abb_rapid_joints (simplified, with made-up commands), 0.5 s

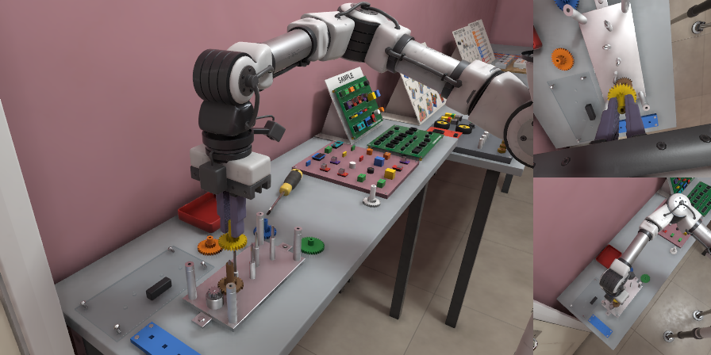R joints -9 108 -91 104 -72 85 4, 464 434 937, 0 -1 -100, -95 -33 0, 10. Torso joints 590. Base. Camera 12 692 1275, 73 -52 -44, -58 -82 1
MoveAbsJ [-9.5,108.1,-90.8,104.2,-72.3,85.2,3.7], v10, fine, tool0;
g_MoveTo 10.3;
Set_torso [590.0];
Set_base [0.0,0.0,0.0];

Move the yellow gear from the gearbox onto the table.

MoveAbsJ [-24.4,107.3,-94.0,98.4,-73.1,84.0,12.1], v300, fine, tool0;
g_MoveTo 0.3;
Set_base [0.0,0.1,0.0];
